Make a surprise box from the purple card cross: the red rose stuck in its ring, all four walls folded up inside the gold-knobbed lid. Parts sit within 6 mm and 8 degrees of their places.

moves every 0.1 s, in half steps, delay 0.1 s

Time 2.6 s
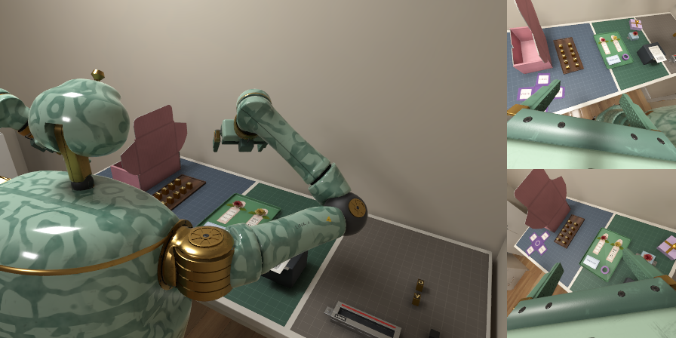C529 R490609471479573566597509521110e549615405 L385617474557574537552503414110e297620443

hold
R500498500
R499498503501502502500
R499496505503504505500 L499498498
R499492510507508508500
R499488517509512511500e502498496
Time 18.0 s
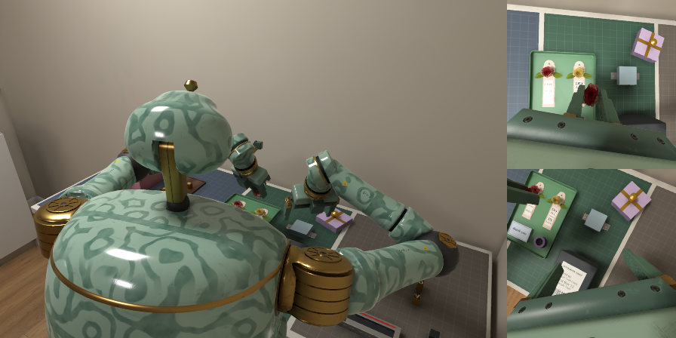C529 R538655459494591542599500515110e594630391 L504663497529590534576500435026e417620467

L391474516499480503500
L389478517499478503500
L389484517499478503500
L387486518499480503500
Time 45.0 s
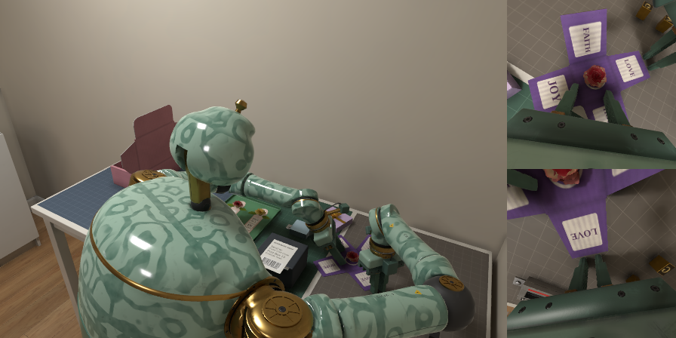C529 R586695427504599489595500532015e586631361 L569695457557581489481500402048e476650500

R497502507
R497500507
R497494507
R497486507e500500500
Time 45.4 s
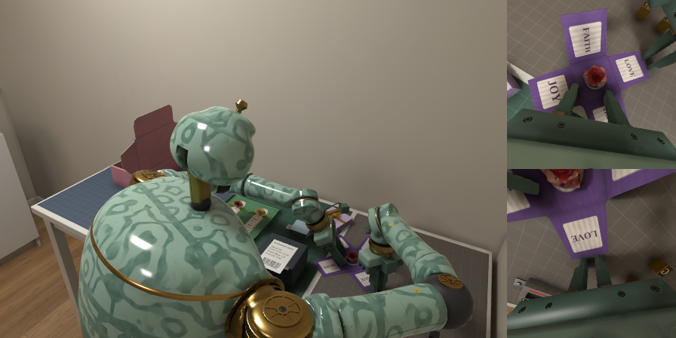C529 R586695428504599489594500533015e586631362 L569695457557581489481500402048e476650500

R496478509
R494474510505500501500
R494474513507500503500
R496480512507498503500
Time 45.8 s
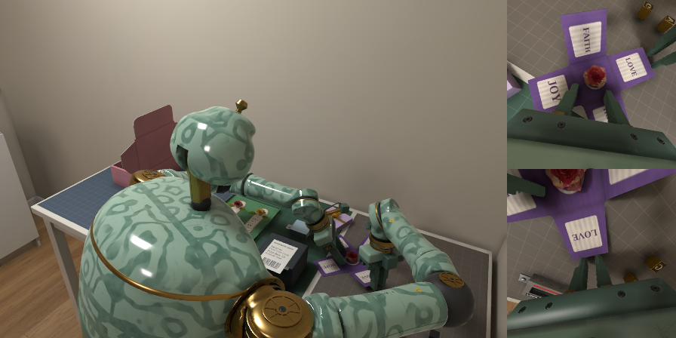C529 R586690428504599490594500533015e586629362 L569695457557581489481500402048e476650500

R499502505
R500524496504500502500
R502532492504500502500
R502530492
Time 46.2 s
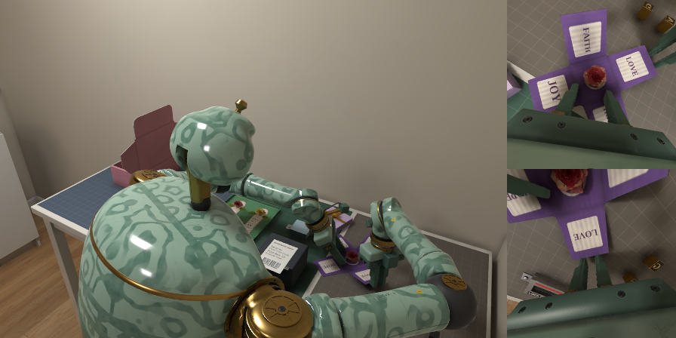C529 R585691428502600492594500533015e586630360 L569695457557581489481500402048e476650500

R501518495
R501508502
R499502505503500501500
R498502508505500501500
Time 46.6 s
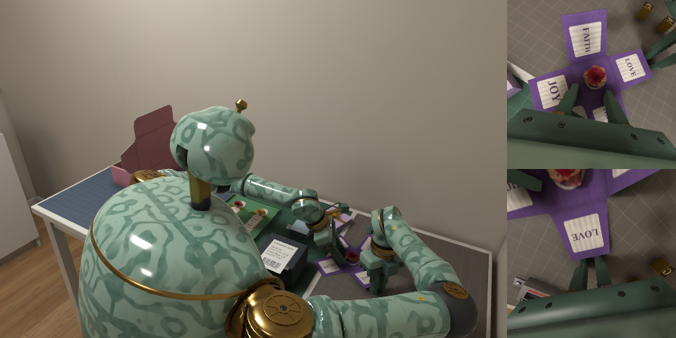C529 R586695427502600493594500533015e586632359 L569695457557581489481500402048e476650500

R498496508512500504500
R498488508521500508500
R496482509529500510500
R494480510535498512500
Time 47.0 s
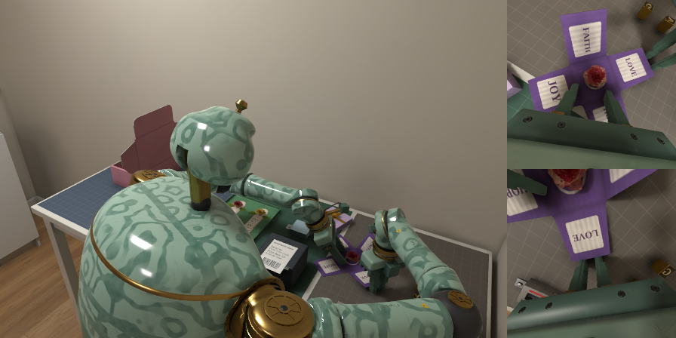C529 R585694428499600502594500533016e587634354 L569695457557581489481500402048e476650500

R493476516535498512500
R492472521533500513500
R490472529535500512500
R488474535535500512500
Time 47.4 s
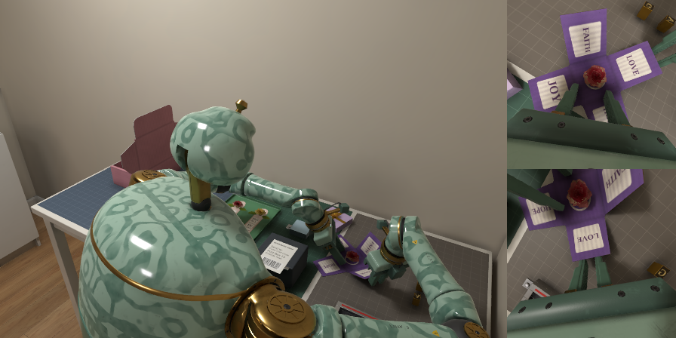C529 R584688431490595528594500533015e587639343 L569695457557581489481500402048e475650500

R487478540535500512500
R484484547533500513500
R483492550533500513500
R483498550529500510500
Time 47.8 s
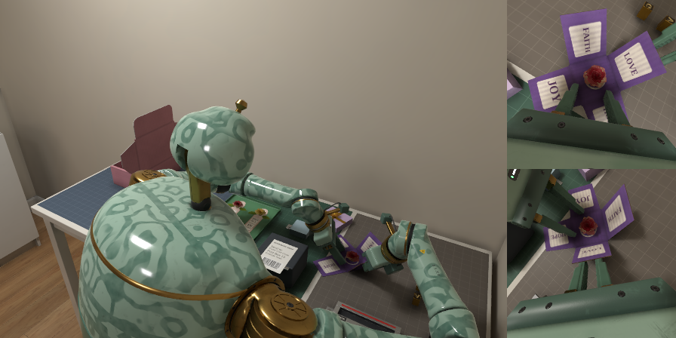C529 R581683440481584552594500533016e586646339 L569695457557581489481500402048e475650500

R485506544521500508500
R488512538514500503500
R491514528
R493510520
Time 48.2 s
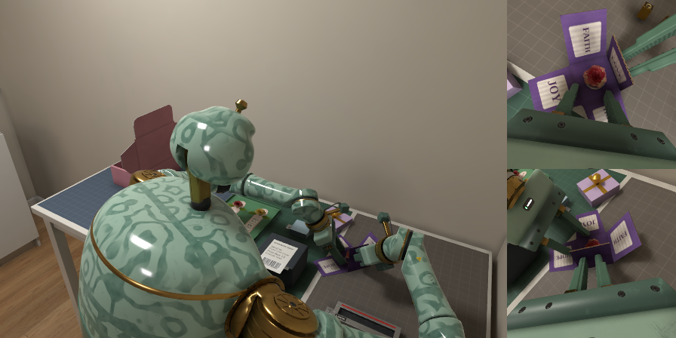C529 R578684450477573565594500534016e583653342 L569695457557581489481500402048e476650500

hold
R501498497e497508499
R507490480e499502482
R512484465
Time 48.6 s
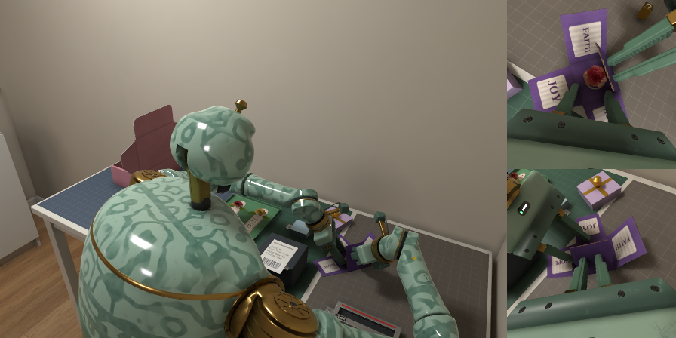C529 R577685452477572565594500533016e583655344 L569695457557581489481500402048e476650500

R515484456
R517490455 L499512498
R515496456 L499500498
R512502458 L497484502500496504500
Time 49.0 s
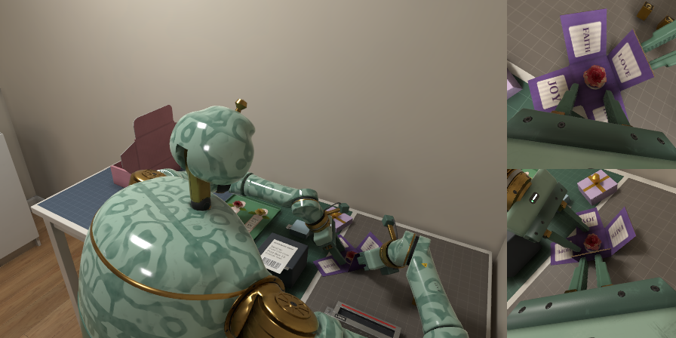C529 R580682443477572565594500533016e583653336 L569695457557581489481500402048e475650500

R501504460501500502500 L490474511501486509500
R485504460501502502500 L485472521501476513500
R456508461500508500500 L482476529501472518500
R429514468500512500500 L484480535502470520500
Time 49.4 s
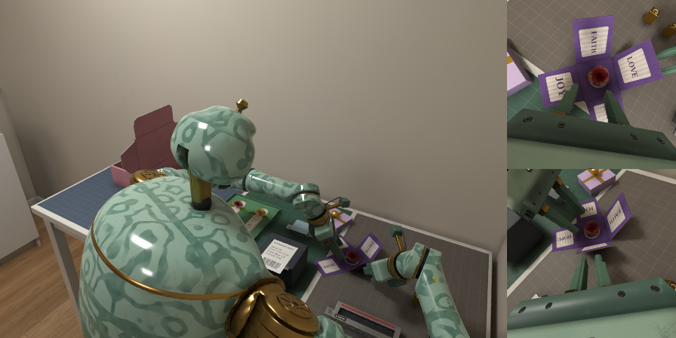C529 R581683434477572566595500532016e582652326 L567691460553585495491500400048e477646501

R417518498501514502500 L485486544504470519500
R420520534503514501500 L487492557508470516500
R441520565501512502500 L492498568509470515500
R465520577500510500500 L494500571508470514500
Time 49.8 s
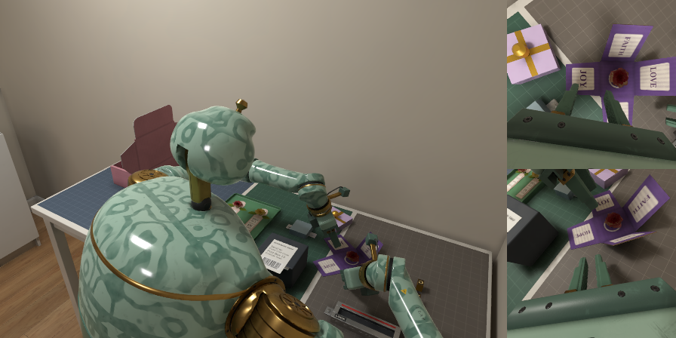C529 R564686433484571569597500523016e580657324 L564688470540591509514503401048e479639501

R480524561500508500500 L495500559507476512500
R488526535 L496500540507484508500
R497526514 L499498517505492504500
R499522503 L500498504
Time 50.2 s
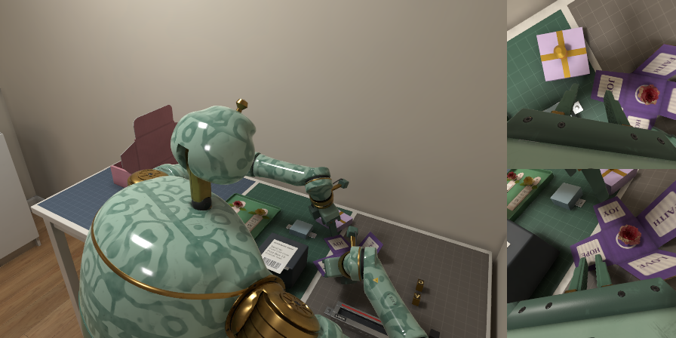C529 R559692446488571569599501517016e578663337 L563688483529593520531511406048e481635501

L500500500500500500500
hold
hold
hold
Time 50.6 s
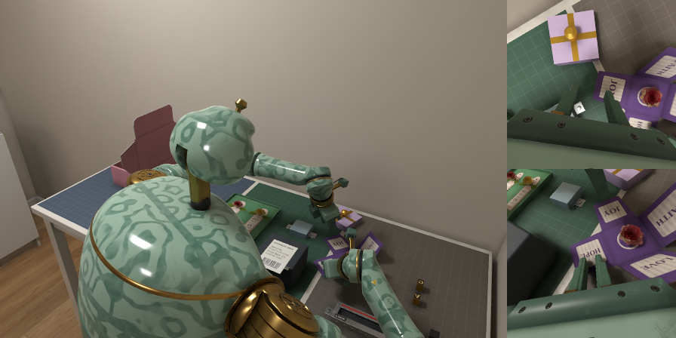C529 R558692447488570570599500517015e578664337 L563688484529593521532511406048e481634501

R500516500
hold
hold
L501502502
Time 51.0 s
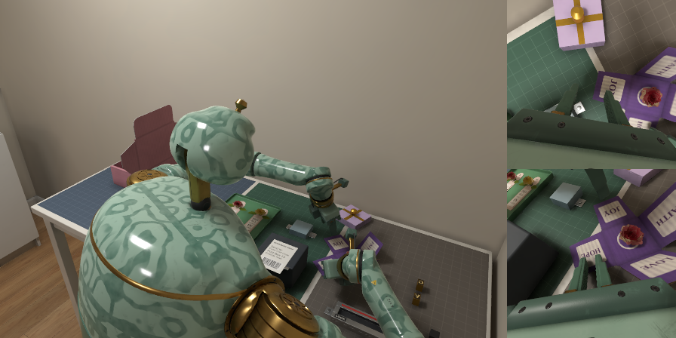C529 R558692447488570571599500517015e577664337 L563688484529593521532511406048e481634501

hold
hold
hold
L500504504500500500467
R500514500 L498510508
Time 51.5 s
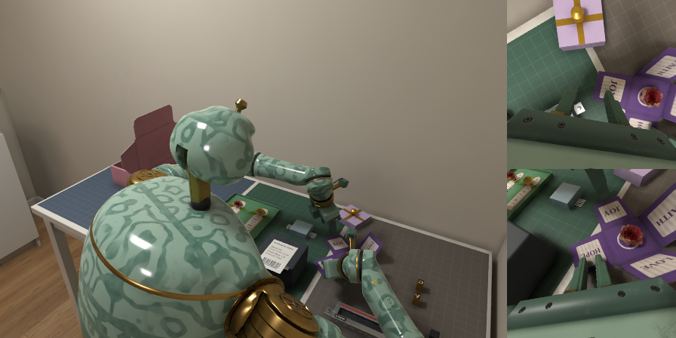C529 R558692447488570571599500517015e578664337 L563688484529593521532511406048e481635501

L497516511
L496518512
L496518512
L496518512
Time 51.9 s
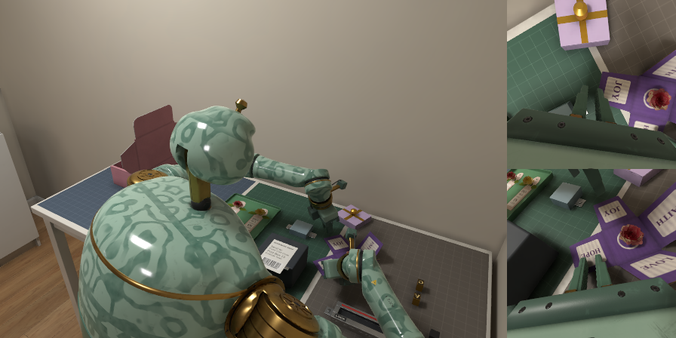C529 R558692447488570570599500517015e578664337 L562691486529593521532511406015e480636501

L497516511
L498514508
L499512503
L500512500
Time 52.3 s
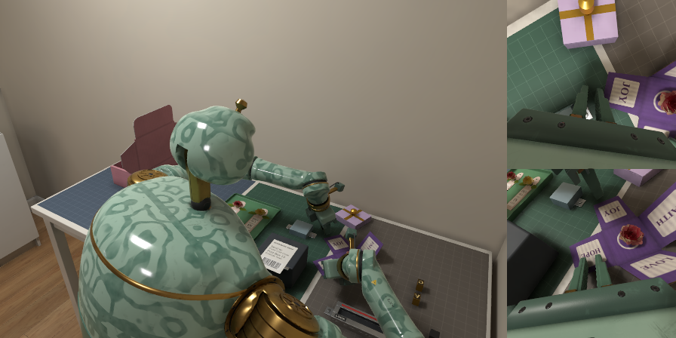C529 R558692447488570570599500517015e578664337 L561695488529593521532511406015e478638502

L501508497
L502506496
L504506491
L504506488
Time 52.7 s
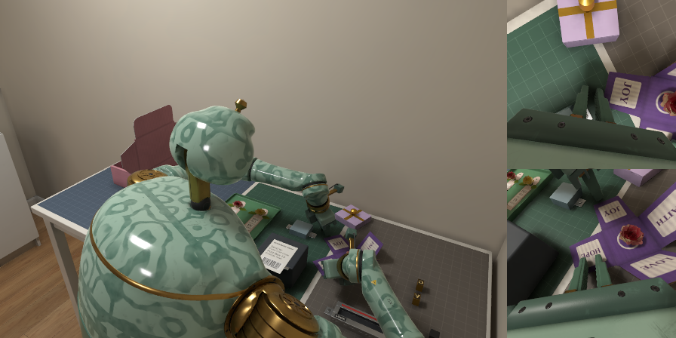C529 R558692447488570570599500517015e578664337 L561696488529593521532511406014e478639502

R500514500 L504504488
hold
L503500493
L504498495
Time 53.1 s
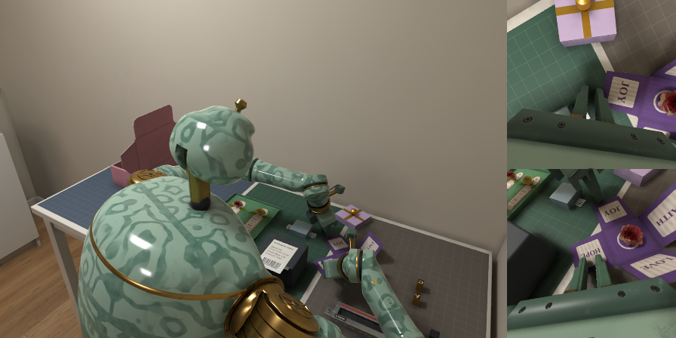C529 R558692447488570570599500517015e578664337 L562696487529593522533512406014e479639501

L503492498
L502484499
L502478496496500498500
L503474493
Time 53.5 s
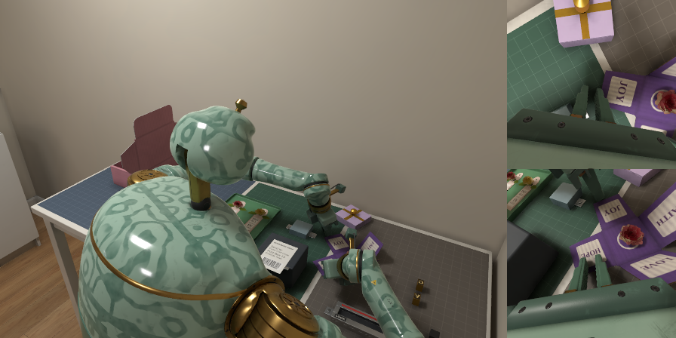C529 R558692447488570570599500517015e578664337 L562694486529593521532512406014e480638501

L502476492496500498500
L502480492495502499500
L500502500
L498524508497500499500
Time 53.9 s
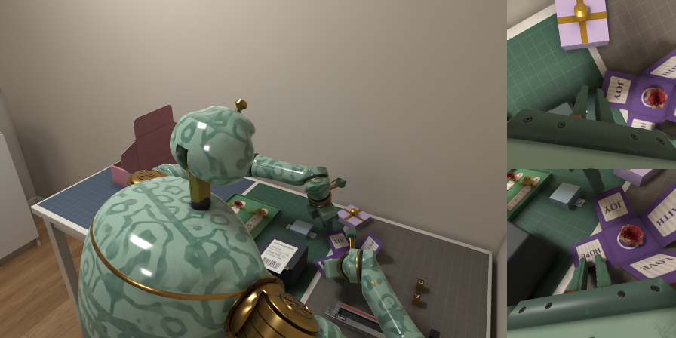C529 R558692447488570570599500517015e578664337 L562689485530594519532508406014e479636502

L498534513
L498530513497500499500
L497518507
L500506500
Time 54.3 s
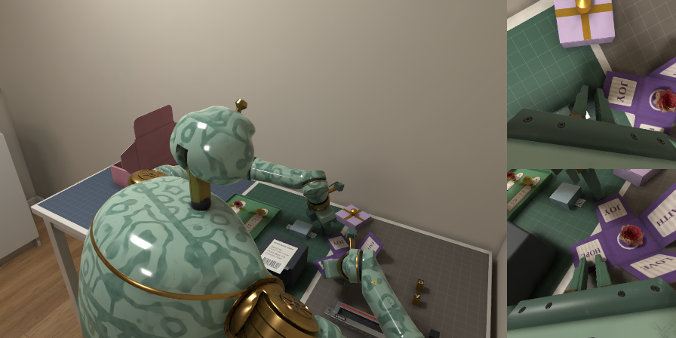C529 R558692447488570570599500517015e578664337 L562695487530594517532507405015e477639502

L501502495499500498500
L503500493497500499500
L502494496492500498500
L502488496485500495500
